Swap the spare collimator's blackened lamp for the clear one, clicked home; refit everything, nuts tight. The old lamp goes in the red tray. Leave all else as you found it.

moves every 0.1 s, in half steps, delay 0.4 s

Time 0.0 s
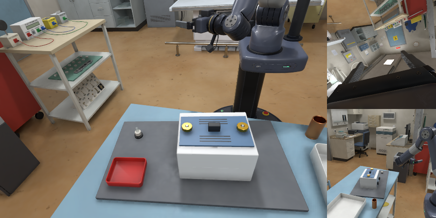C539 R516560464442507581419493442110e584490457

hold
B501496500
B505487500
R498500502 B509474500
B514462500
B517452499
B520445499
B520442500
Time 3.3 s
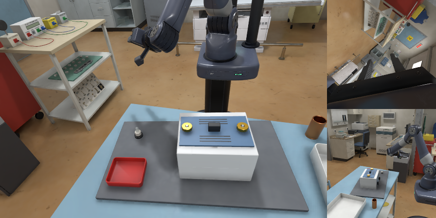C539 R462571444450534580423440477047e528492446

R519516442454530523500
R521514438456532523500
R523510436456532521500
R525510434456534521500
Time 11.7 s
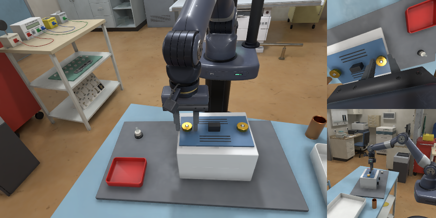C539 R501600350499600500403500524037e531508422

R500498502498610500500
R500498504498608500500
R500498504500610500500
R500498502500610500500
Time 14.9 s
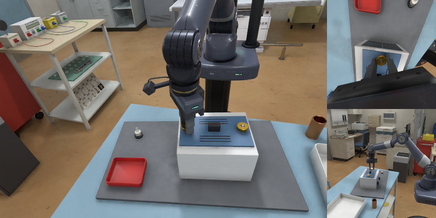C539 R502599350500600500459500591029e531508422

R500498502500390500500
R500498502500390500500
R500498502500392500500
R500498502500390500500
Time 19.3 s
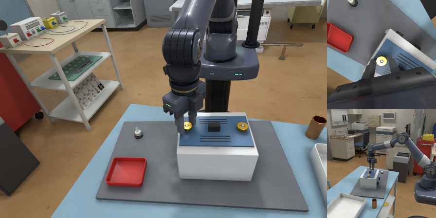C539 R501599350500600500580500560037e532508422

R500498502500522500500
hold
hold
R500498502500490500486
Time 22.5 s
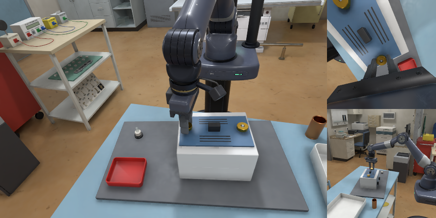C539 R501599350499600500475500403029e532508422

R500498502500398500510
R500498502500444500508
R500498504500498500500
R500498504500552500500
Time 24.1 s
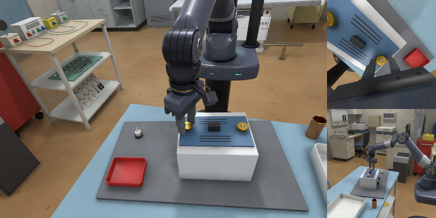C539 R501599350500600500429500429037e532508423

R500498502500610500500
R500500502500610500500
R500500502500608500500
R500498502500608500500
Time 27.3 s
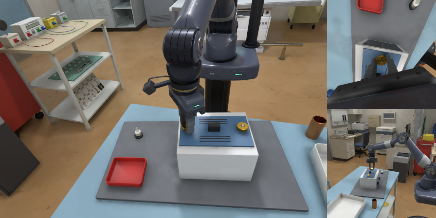C539 R502599350500600499455500589029e532507423

R500496502500390500500
R500498502500388500500
R500498502500396500500
R500498502500436500500
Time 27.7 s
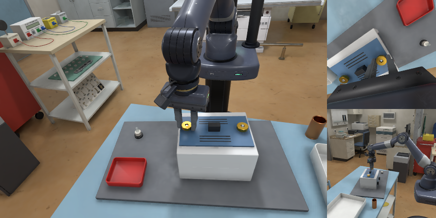C539 R502598350500600500404500527029e532507423

hold
R500498502500496500500
hold
hold
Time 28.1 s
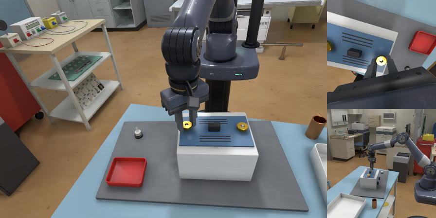C539 R501598350500600500412500452029e531508423

R500480504498502500500
R496462508498508500500
R481462532500526500500
R463474559500544500500
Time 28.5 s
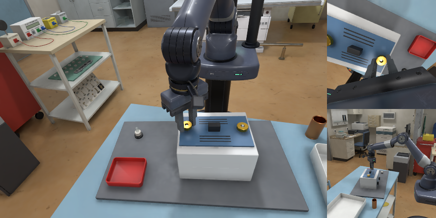C539 R501598350500600500415500448029e531508422

R449484577500554500500
R443496585500560500500
R443510587502562500500
R445522583502560500500
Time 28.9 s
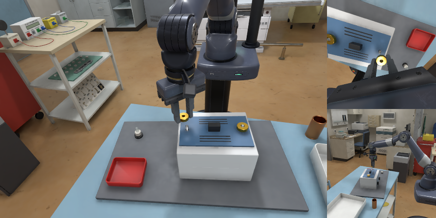C539 R499592354500600500408500460029e531504426

R451544573500560500500
R461568561500560502500
R475586540500560502500
R486598522500562500500
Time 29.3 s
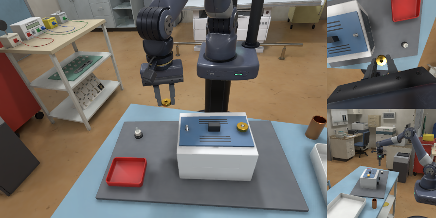C539 R487592373500600500400500505029e528497437

R494598508500560500500
R498594502500556500500
R500572500500538500500
R500550502500522500500
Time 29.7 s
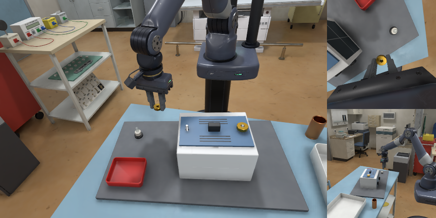C539 R479608384500600500413500549029e522498439

R500530502500510500500
R502520502500504500511
hold
hold
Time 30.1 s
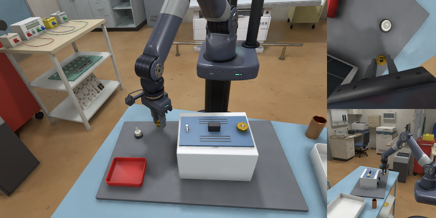C539 R479627384500600500435500576029e516507432

R500498502
hold
hold
hold
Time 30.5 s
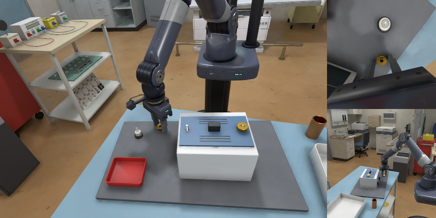C539 R479631384500600500438500578040e514510430

R500476500498500502504
R500450500494504504500
R500422498484518510500
R498404496474534514500
R502394490468540515500
R510396486470540512500
R530402476472540504500
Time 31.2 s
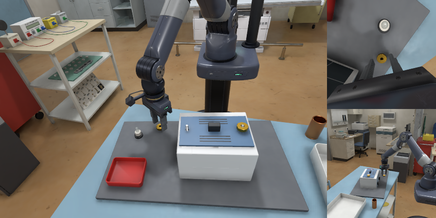C539 R479626384499600498439501579044e516507432

R547416467476538498500
R565438457482536490500
R579460449486536484500
R589478445488538480500
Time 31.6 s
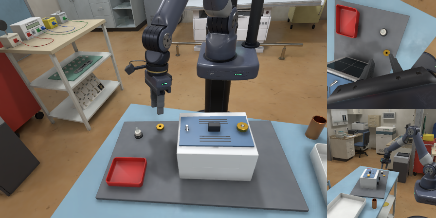C539 R479604382485597480462513591044e527492445

R591492446492536480500
R593498444496538478500
R593500444502538478500
R593502448510538478500
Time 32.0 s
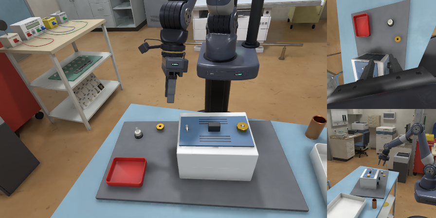C539 R495589371484594469494530595044e539487450

R591502452518538478500
R589502453526540480500
R583504457528538484500
R565508467524530490500
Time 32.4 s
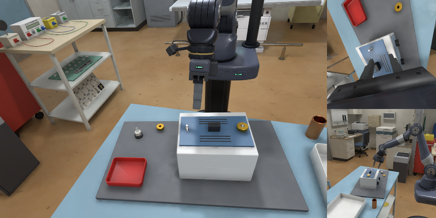C539 R515589358490596472526529592044e544490442

R544510481518520494500
R522508492510512498500
R508506498506506498500
hold
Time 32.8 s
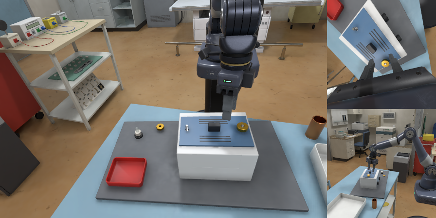C539 R532590349497599490551510585044e547496431

hold
R500498502
hold
R500502502
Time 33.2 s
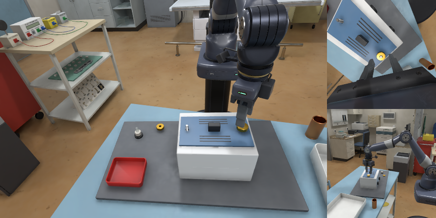C539 R539592346499600500560501580044e549502424

R498516500
R498532500
R498534500
R498528500498500500475
R500516502
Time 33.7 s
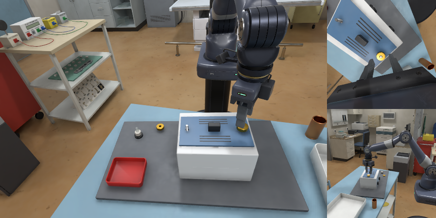C539 R539592346500600500560500580044e549502424

R500506502500500500500
hold
hold
R500500502500454500500
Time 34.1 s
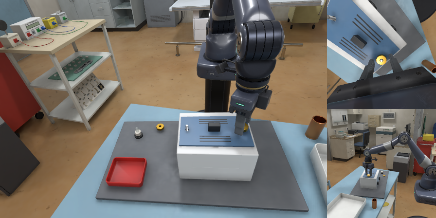C539 R538599345500600500560500580040e549504422

R500500502500408500500
R500498502500390500500
R500498502500390500500
R500498502500388500500
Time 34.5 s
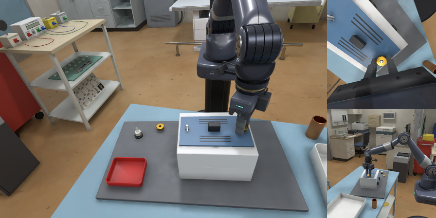C539 R538600345500600500560500580029e549504421

R500498502500390500500
R500498502500388500500
R500498502500388500500
R500498502500390500500
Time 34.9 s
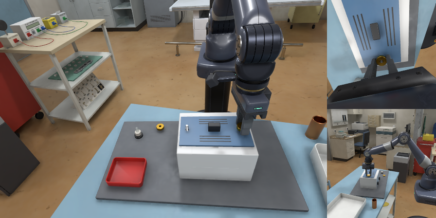C539 R538600345500600500489500599029e549504421

R500498502500392500500
R500498502500388500500
R500498502500390500500
R500498502500390500500
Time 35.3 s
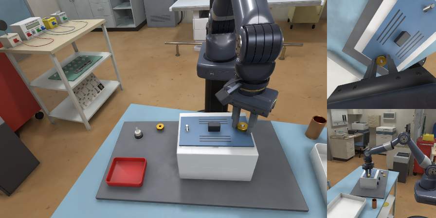C539 R538600345500600500419500558029e549504421

R500498502500388500500
R498498502500388500500
R498498502500390500500
R498498502500390500500
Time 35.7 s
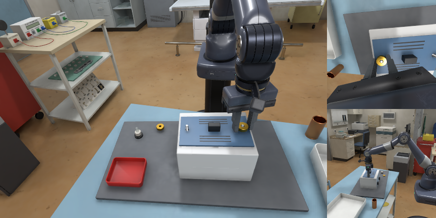C539 R538600345500600500402500480029e549504421

R498498502500388500500
R498498502500388500500
R498498502500388500500
R498498502500390500500
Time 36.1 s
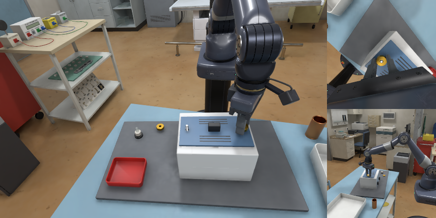C539 R538600345500600500449500414029e549504421

R498498502500388500500
R498498502500390500500
R500498502500400500510
R500498502500444500508
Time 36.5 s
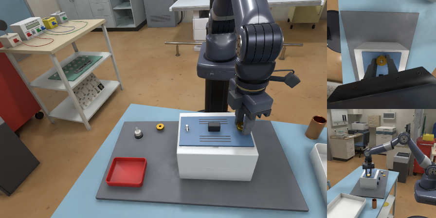C539 R539600345500600500530500405029e549504421

R500498502500496500500
R500500502500552500500
R500500502500590500500
R500498502500608500500
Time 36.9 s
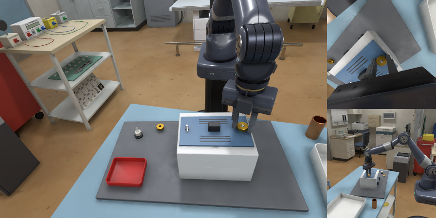C539 R538600345500600500589500455030e549504422

R500498502500610500500
R500498502500610500500
R500498502500608500500
R500498502500610500500
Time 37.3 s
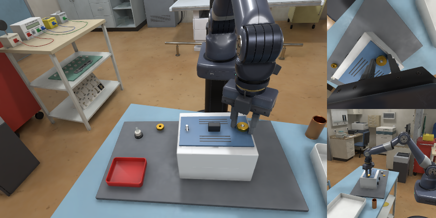C539 R538600345500600500573500432037e549504421

R498498502500610500500
R498498504500608500500
R500498504500610500500
R500498502500608500500
